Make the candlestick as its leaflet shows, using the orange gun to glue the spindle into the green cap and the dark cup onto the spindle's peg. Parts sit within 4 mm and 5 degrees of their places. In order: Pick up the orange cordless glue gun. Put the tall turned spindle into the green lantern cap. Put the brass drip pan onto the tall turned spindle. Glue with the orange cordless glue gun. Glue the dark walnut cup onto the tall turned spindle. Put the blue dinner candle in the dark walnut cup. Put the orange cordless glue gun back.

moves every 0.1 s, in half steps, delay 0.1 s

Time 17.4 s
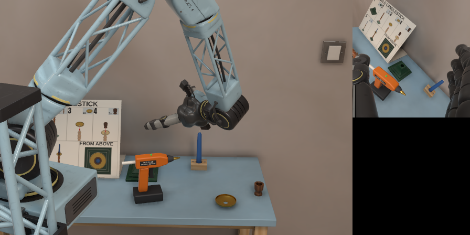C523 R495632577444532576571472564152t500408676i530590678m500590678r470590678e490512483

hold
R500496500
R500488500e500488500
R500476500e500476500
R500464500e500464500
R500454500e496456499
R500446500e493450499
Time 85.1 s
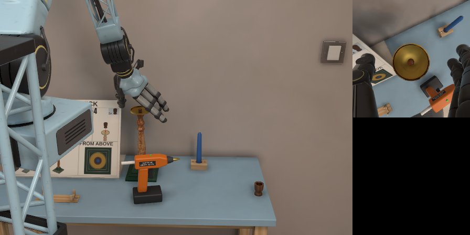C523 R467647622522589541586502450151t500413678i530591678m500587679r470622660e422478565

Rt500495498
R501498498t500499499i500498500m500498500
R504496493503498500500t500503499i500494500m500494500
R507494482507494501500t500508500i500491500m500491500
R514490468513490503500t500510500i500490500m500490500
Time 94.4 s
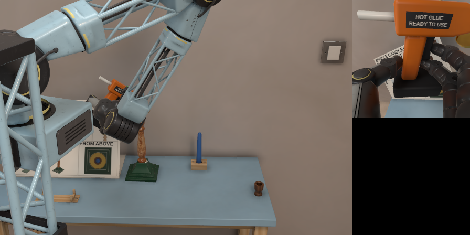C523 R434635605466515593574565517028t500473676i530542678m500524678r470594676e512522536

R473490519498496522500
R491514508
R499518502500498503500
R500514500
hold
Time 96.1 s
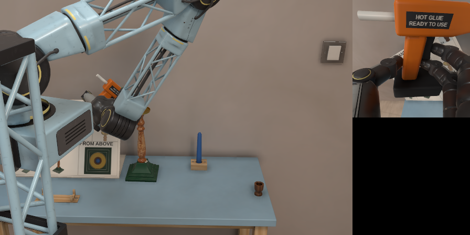C523 R430638608462514591567573516028t500473676i530543678m500524678r470594676e512527539

R501496498t500514495i500488498m500484494r500503499
Rt500514495m500483494r500501500
Rt500515495m500482494r500498501
Rm500481494
Ri500493499r500498501
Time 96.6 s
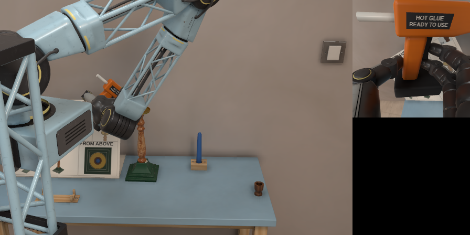C523 R431638608462514591567573516026t500475675i530538677m500524678r470597675e512527538

R500496503
R502492504
R502492504
R505494504
R506496505
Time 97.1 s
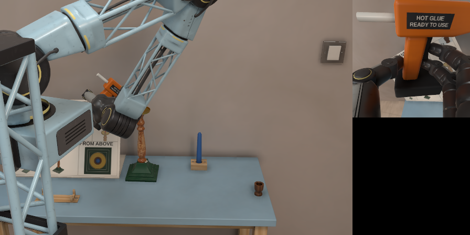C523 R431637608462514591567572516026t500475675i530538677m500525678r470595676e512525538

R507498504
R507498498
R507498495
R504498493
R501498493
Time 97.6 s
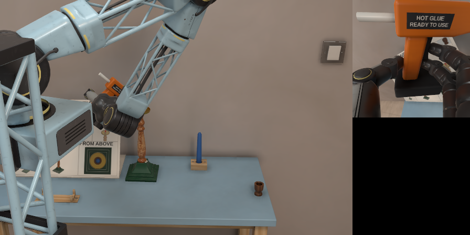C523 R433637608462514591567573516026t500475675i530538677m500525678r470595676e512525537

R495498493
R494498495
R493500499
R495500503
R495498503t500513496m500480493
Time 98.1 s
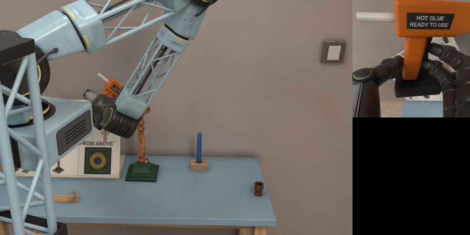C523 R432637608462514591567572516026t500475675i530538677m500525678r470595676e512525537

hold
hold
hold
Rt500509497i500496499m500485495r500499500
Rt500507498i500499500m500488496
Rt500505499i500501500m500489497
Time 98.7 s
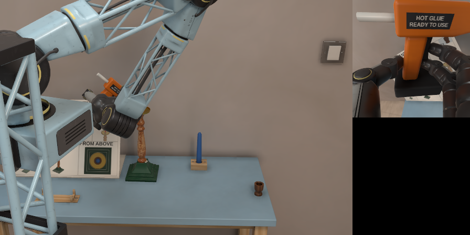C523 R431637608462514591567573516026t500475675i530539677m500525678r470594676e512525538

Rt500503499m500490497
Rt500502500m500491498r500501500
Rm500492498r500504499
R500496500t500503499i500497500r500506498
R500484500t500504499m500490497r500504498
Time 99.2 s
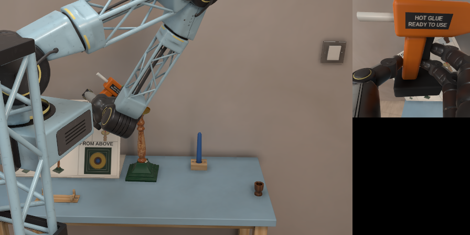C523 R431637608462514591567573516028t500473676i530542678m500524679r470598675e512525538

R501472498r500501499
R508470494500502494500i500496500m500491497r500499500
R517480489501502490500
R535510480501502483500
R551542470505504475500
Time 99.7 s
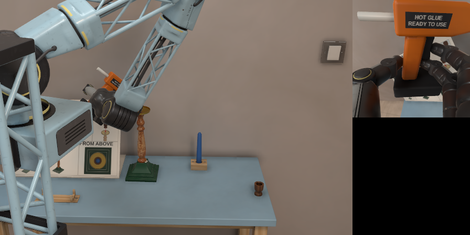C523 R435633606464517592572568516027t500473676i530542678m500524678r470598674e511518535

R567572460504506470500e524548496
R574590455505506465500e527566499
R571602453505506463500
R568608450506506461500
R566608449510506464500
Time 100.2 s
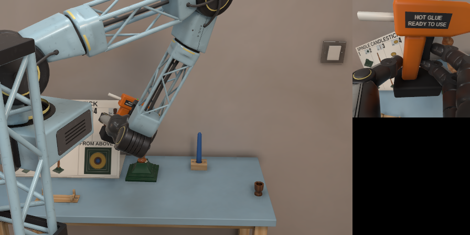C523 R452656594475521594589542515027t500473676i530542678m500524678r470598674e518536533

R565608447511506465500
R562610445511508465500
R558608447513506466500
R547604456513506469500
R534596469512506471500
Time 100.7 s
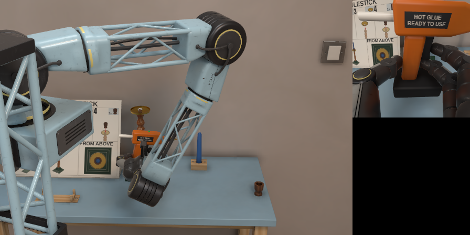C523 R468684581485516598598512513027t500473676i530542678m500524678r470598674e525568526

R517576483508506478500e497586495
R506554492504504485500e493558502
R501536498e496536499
R500526500e498524496
R500512500e499508502
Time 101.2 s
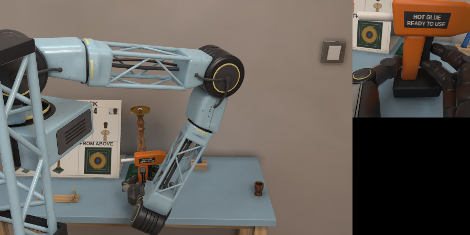C523 R471698579489513598599501511027t500472676i530542678m500523678r470598674e524584525

R500504500e499502502
hold
hold
Ri500498500m500493498r500499501
Rt500497502i500510502m500503502r500503498
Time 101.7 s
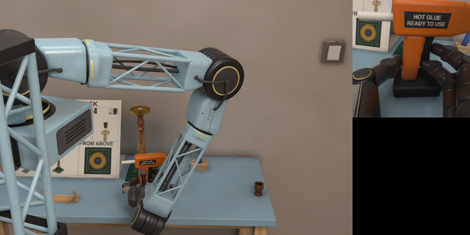C523 R471699579489514598599501511027t500472676i530542678m500523678r470598674e524584525

Rt500473507i500532503m500521505r500513493
Rt500456506i500565489m500547505r500516490
Rt500444499i500564483m500558500r500521486
Rt500457494i500551477m500539498r500517488
Rt500472493i500521488m500525494r500510492
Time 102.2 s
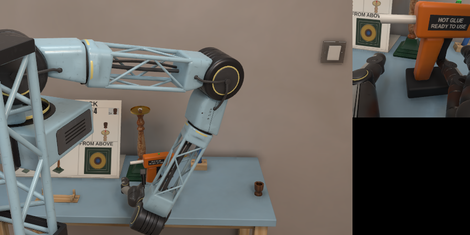C523 R471698579489514598599501511119t500428682i530606670m500571684r470617663e524584525

Rt500486495i500511491m500519494r500505496
Ri500506495m500518493
Rt500496498m500515494
hold
hold
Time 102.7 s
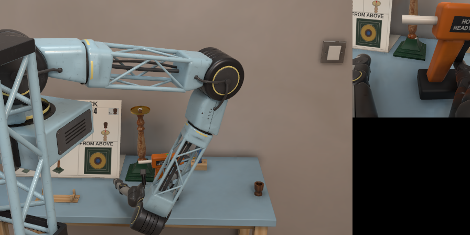C523 R471698579489514598599501511152t500409676i530625657m500597675r470625657e524584525

Rm500501500
Rt500501500m500497501
R503500497498502499500t500504500m500490503
R506500492t500508500m500486503
R513498482496506499500t500510500m500485502
R522498474493508502500t500511500m500487501
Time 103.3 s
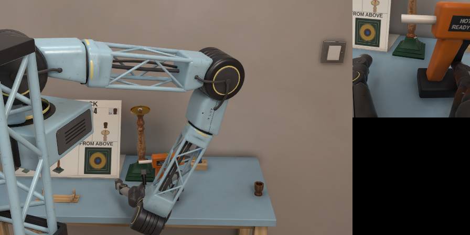C523 R472698577491515598600501509145t500415676i530625657m500584678r470625657e525583524

R532498464490512502500t500509500m500489500
R542500457487516503500t500508500m500489500
R550500450483520504500t500506500m500489500
R559500448481520505500t500506500m500489500
R565498453479522506500t500506500m500489500
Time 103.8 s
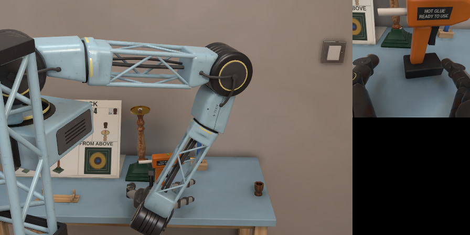C523 R483699566504527596600505494117t500427677i530625657m500567678r470625657e529576516

R571500463478522505500t500507499m500489499
R575500476479524506500t500508499m500489500
R579500490479524506500t500508499m500489500
R578502503479522506500t500508499m500488500e497436510
R579502514481522505500t500509500m500488500e493438518
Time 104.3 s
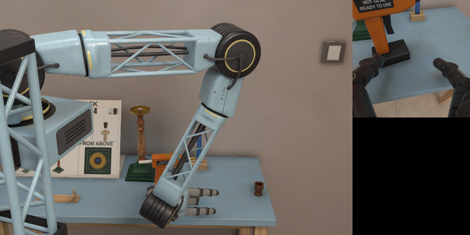C523 R503699560520545587596508473090t500437676i530625657m500550678r470625657e531561512

R580500523483522504500t500509500m500495500e490444521
R579498527483524504500t500510500m500495500
R576498530483524504500t500509500
R575498532486524504500t500510500
R577494533487522503500t500500501m500499500
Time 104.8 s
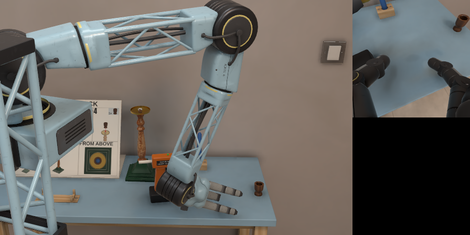C523 R524700567534557575588507454070t500449676i530625657m500542678r470625657e528549516

R577492533487524503500t500502500i500498502m500494499r500499501
R577488533487524503500t500502500i500499500m500499500r500500499
R574484530488526505500t500505500
R576480527489528504500t500505500i500501499
R576480525489528504500t500501500r500503498e472456539
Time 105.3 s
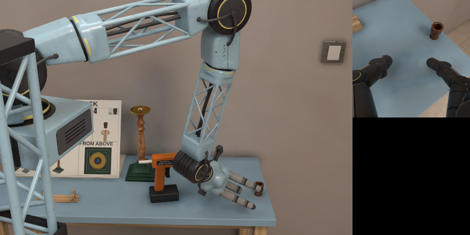C523 R544697574547565560576505435064t500453676i530624657m500541678r470620661e524538522

R574482523489528504500t500503499i500499502m500495499r500503497
R570484522489528504500t500502500i500500501m500501500r500505496
R561494520490524502500r500502498
R551506520490520502500
R540516518493514502500t500501500
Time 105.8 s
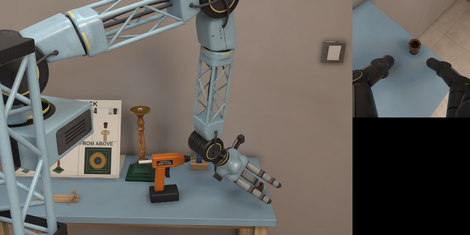C523 R561696579556571543560502420062t500456676i530624657m500541678r470624657e518532531

R530520517494508500500
R519518511
R512514507498502499500
hold
R502502501
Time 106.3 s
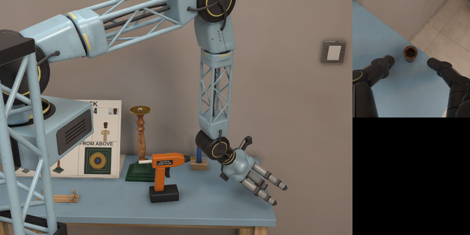C523 R566699582557572540557500418062t500456676i530624657m500541678r470624657e517536535

hold
hold
R502504501m500499500
R506510505t500504500m500496500
R512518510t500505500m500495500
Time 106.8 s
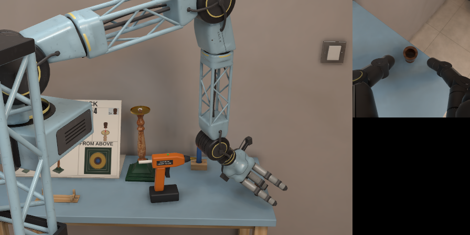C523 R567700582557572539557500418061t500456676i530625657m500541678r470624657e517537535

R517526514t500505500m500495500
R518528513500498500500t500505500m500495500
R520526514t500505500m500496500
R515518510t500503499i500499501m500496499r500499501
R509512508t500506499i500494505m500492498r500493506
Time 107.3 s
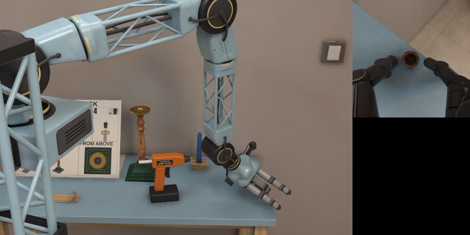C523 R572707586557572540558500418047t500463676i530624657m500534678r470624657e519544536

Rt500501500i500501500m500500501r500501500
Rt500503500i500499501m500497500r500499500
Rt500500501i500503497m500503501r500504497
hold
Rt500501500m500499500
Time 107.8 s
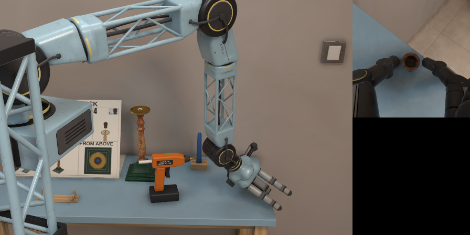C523 R572707586557572540558500418043t500465676i530624658m500532678r470625657e519545536

Rt500505500m500495500
Rt500508500m500491500
Rt500511500m500489500
Rt500512500m500490500
Rt500504498i500499501m500494498r500499501
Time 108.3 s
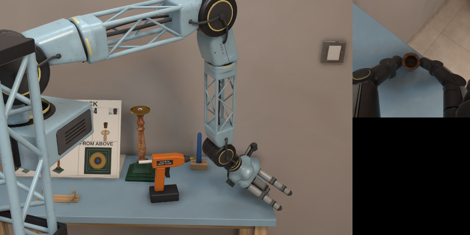C523 R572707586557572540558500418028t500473676i530624657m500524679r470625657e519545536

Rt500510496i500497503m500484493r500496504
Rt500515493i500494505m500473488r500492506
Rt500517494i500492506r500492507
Rt500518493i500492506m500473489r500492506
Ri500492506r500492506
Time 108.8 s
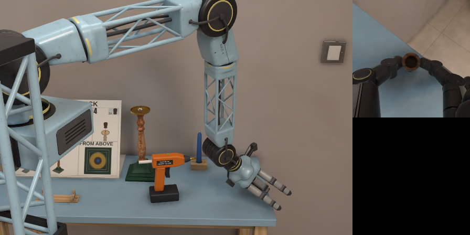C523 R572707586557572540558500418026t500474675i530617663m500523677r470617663e519545536

Ri500492505r500492506
Ri500492505r500497502
R500498500i500492505
R500486500i500493504r500500499
R499468502i500493504
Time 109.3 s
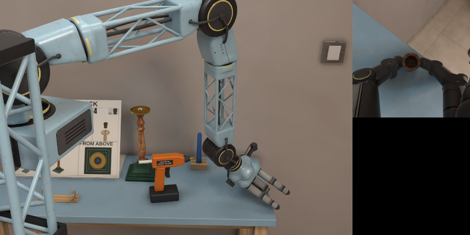C523 R572707586557572540558500418025t500474675i530605670m500523677r470605672e519544536

R492444504i500494504
R478424508499498502500e475422508
R451414519497498500500i500494503
R422410531496500499500i500494503
R400414539494500500500
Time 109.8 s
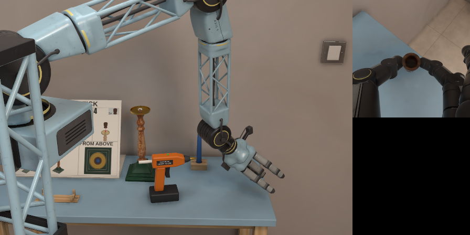C523 R563688589557572540558499419025t500474675i530597675m500523677r470602674e510525540

R393420541493500499500
R390428541
R386430543496500499500
R387428541494500500500
R389428540e396424543
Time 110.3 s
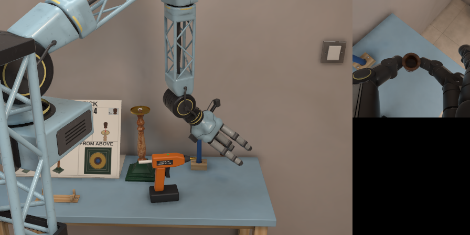C523 R535669599557574537558495419025t500474675i530595676m500523677r470602674e489504552

R387428538497498500500
R387428538498496499500
R388426537500494500500
R387426538502494501500
R385428537502494501500
